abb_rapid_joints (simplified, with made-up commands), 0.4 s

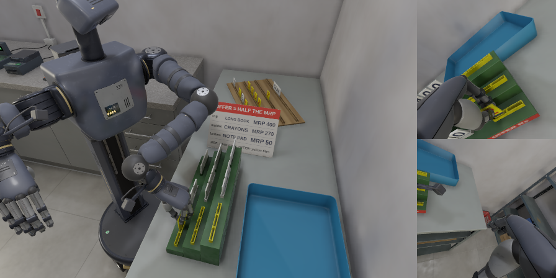R joints 116 94 -81 137 85 -92 52, 369 -360 1155, 0 0 -100, 98 -17 0, 96, tips 15 -12 123, 21 106 124, 4 106 125, -13 107 122, -28 104 102. L joints 86 -6 -100 82 53 -100 119, 525 -92 946, 5 2 -100, -86 -50 -5, 0, tips 15 -39 124, 24 -52 126, 7 -54 125, -10 -43 56, -22 -42 51. Torso joints 713. Base. Camera 884 -344 1641, -51 55 -66, 74 67 -1
T_ROB_R: MoveAbsJ [115.8,93.7,-81.0,137.4,84.7,-92.5,51.7], v10, fine, tool0;
T_ROB_R: g_MoveTo 96.0;
T_ROB_R: Set_thumb [15.0,-12.0,123.1];
T_ROB_R: Set_index [21.1,105.6,124.2];
T_ROB_R: Set_middle [4.0,106.3,125.3];
T_ROB_R: Set_ring [-12.5,106.7,121.6];
T_ROB_R: Set_little [-28.1,104.4,102.2];
T_ROB_L: MoveAbsJ [86.4,-6.4,-100.0,82.5,52.9,-100.1,119.4], v10, fine, tool0;
T_ROB_L: g_MoveTo 0.0;
T_ROB_L: Set_thumb [15.2,-39.3,124.1];
T_ROB_L: Set_index [24.4,-52.4,126.2];
T_ROB_L: Set_middle [6.8,-54.4,124.8];
T_ROB_L: Set_ring [-10.3,-42.8,55.6];
T_ROB_L: Set_little [-21.8,-41.6,51.0];
Set_torso [713.0];
Set_base [0.0,0.0,0.0];

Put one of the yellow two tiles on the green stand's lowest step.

T_ROB_R: MoveAbsJ [115.7,94.0,-81.1,137.6,84.5,-92.2,51.7], v10, fine, tool0;
T_ROB_R: Set_thumb [14.9,-12.0,123.1];
T_ROB_L: MoveAbsJ [85.6,-6.5,-99.9,82.4,51.5,-101.1,121.0], v10, fine, tool0;
T_ROB_L: g_MoveTo 0.5;
T_ROB_L: Set_thumb [17.1,-54.3,119.2];
T_ROB_L: Set_index [22.0,-44.1,123.1];
T_ROB_L: Set_middle [5.5,-48.9,121.9];
T_ROB_L: Set_ring [-10.5,-43.2,55.4];
T_ROB_L: Set_little [-21.4,-41.3,51.3];
Set_torso [714.7];
